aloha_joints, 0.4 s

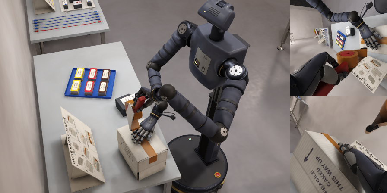R joints 33 17 -77 94 -19 -50 68, 503 80 152, 36 18 -91, 82 41 41, 29, tips 56 104 75, 27 143 97, 5 153 102, -18 145 97, -40 124 84. L joints 67 39 -39 101 88 -81 -87, 587 127 525, 73 -20 -65, 44 86 24, 12, tips 31 -29 124, 16 -56 124, 5 -55 123, -8 -34 105, -25 -20 80. Torso joints 870. Base. Camera 1052 1057 1648, -34 -62 -71, -89 46 2
[1.171, 0.681, -0.674, 1.758, 1.539, -1.406, -1.521, 0.12, 0.031, -0.029, 0.124, 0.016, -0.056, 0.124, 0.005, -0.055, 0.123, -0.008, -0.034, 0.105, -0.025, -0.020, 0.080, 0.572, 0.295, -1.343, 1.643, -0.327, -0.878, 1.190, 0.30, 0.056, 0.104, 0.075, 0.027, 0.143, 0.097, 0.005, 0.153, 0.102, -0.018, 0.145, 0.097, -0.040, 0.124, 0.084, 0.870, 0.000, 0.000, 0.000]

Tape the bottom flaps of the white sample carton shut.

[1.279, 0.456, -0.828, 1.759, 1.347, -1.419, -1.290, 0.00, 0.014, -0.061, 0.110, 0.018, -0.043, 0.119, 0.005, -0.052, 0.121, -0.005, -0.029, 0.098, -0.021, -0.019, 0.078, 0.570, 0.297, -1.343, 1.645, -0.329, -0.878, 1.191, 0.30, 0.056, 0.104, 0.075, 0.027, 0.143, 0.097, 0.004, 0.153, 0.103, -0.018, 0.145, 0.097, -0.040, 0.125, 0.084, 0.870, 0.000, 0.000, 0.000]
